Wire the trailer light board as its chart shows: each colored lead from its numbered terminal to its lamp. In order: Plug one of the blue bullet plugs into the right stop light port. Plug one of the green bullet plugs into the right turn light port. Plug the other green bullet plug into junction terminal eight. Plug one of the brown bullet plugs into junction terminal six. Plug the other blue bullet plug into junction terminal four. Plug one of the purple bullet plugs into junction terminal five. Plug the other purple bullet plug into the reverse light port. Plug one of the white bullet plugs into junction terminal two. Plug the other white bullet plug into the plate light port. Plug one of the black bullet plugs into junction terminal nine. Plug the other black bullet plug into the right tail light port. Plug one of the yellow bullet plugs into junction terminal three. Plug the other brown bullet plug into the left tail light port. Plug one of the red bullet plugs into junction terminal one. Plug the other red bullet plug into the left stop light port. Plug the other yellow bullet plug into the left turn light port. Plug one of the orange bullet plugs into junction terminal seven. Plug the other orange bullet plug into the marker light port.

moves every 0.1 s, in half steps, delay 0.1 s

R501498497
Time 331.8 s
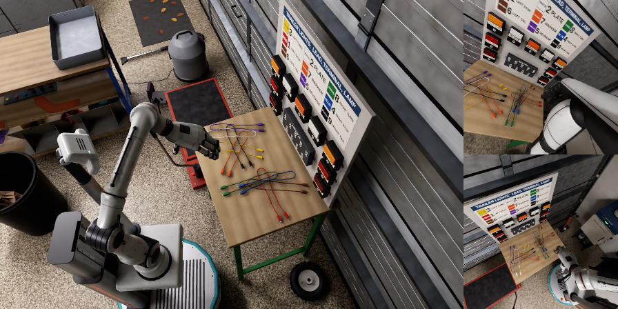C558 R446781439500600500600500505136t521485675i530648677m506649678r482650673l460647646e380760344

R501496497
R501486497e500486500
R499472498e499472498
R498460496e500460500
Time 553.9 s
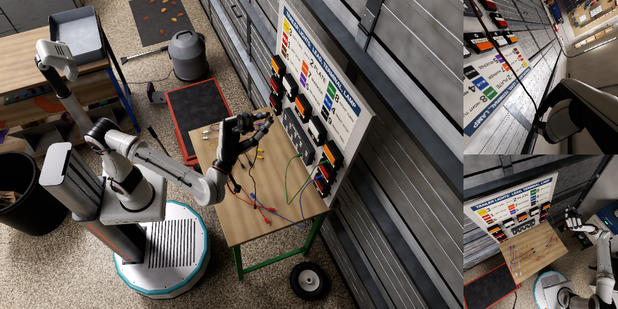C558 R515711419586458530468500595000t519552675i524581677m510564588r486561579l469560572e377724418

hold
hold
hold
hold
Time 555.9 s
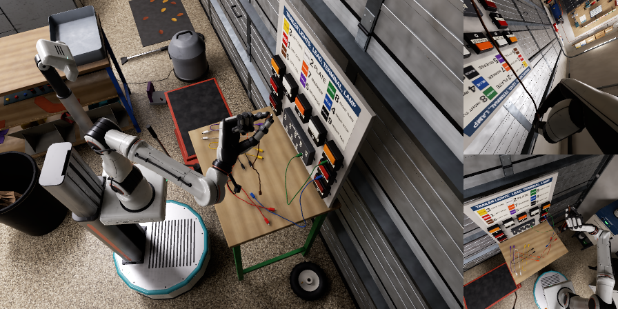C558 R515711419586458530468500595000t519553675i522582678m510564588r486561579l469560572e377724418

hold
hold
hold
hold
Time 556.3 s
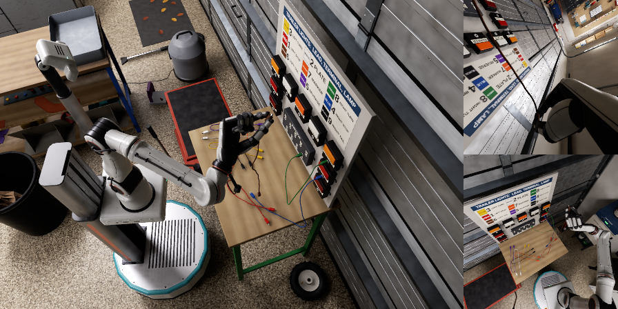C558 R515711419586458530468500595000t519553675i522582678m510564588r486561579l469560572e377724418

hold
hold
hold
hold
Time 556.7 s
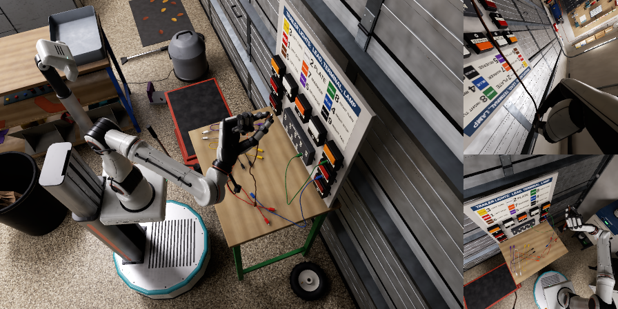C558 R515711419586458530468500595000t519553675i522582678m510564588r486561579l469560572e377724418

hold
hold
hold
hold
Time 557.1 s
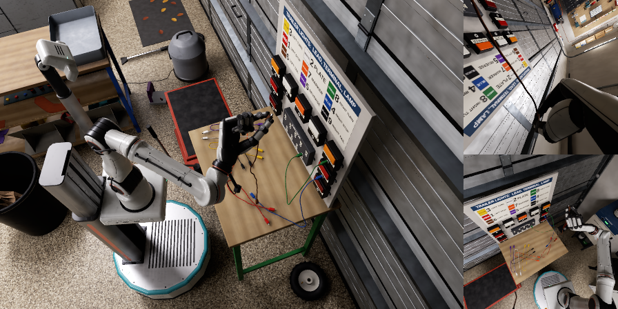C558 R515711419586458530468500595000t519553675i522582678m510564588r486561579l469560572e377724418

hold
hold
hold
hold
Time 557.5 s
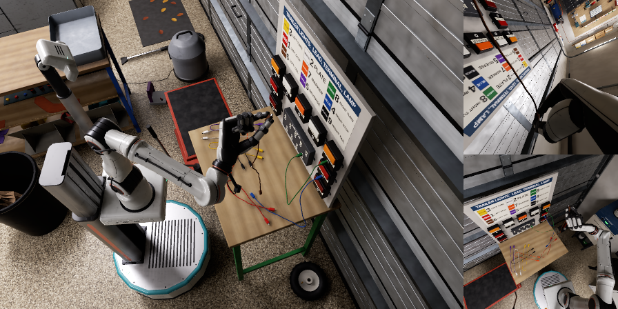C558 R515711419586458530468500595000t519553675i522582678m510564588r486561579l469560572e377724418

Rt502508498i502490497m500500501
hold
hold
hold
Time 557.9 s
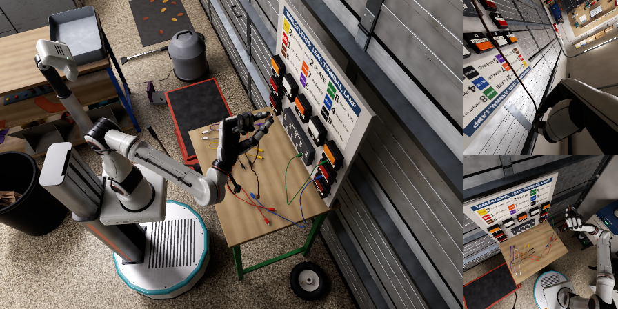C558 R515711419586458530468500595000t519553676i523582678m510564589r486561579l469560572e377724418

hold
hold
hold
hold
